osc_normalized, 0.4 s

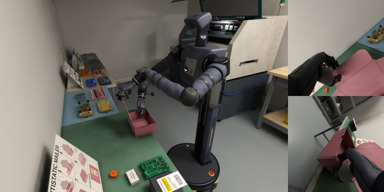R 492 -86 899, 42 -4 -91, 2 100 -3, 4, tips 12 33 123, 22 51 123, 6 51 121, -10 43 56, -22 42 51. L 632 47 1142, 26 -3 -97, -96 10 -26, 20, tips 15 -29 124, 24 -63 125, 6 -65 125, -10 -40 66, -21 -39 60. Base. Camera 790 947 1613, -28 -85 -45, -94 34 -5

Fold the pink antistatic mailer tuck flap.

[0.000, 0.000, 0.000, 0.000, 0.000, 0.000, 1.00, 0.000, 0.000, 0.000, 0.000, 0.000, 0.000, 0.000, 0.000, 0.000, 0.000, 0.000, 0.000, 0.000, 0.000, 0.000, -0.013, 0.001, -0.029, 0.000, -0.002, 0.007, 0.85, 0.001, -0.031, 0.000, 0.000, 0.038, 0.001, 0.000, 0.038, 0.000, 0.000, 0.000, 0.000, 0.000, 0.000, 0.000, 0.000, 0.000, 0.000]
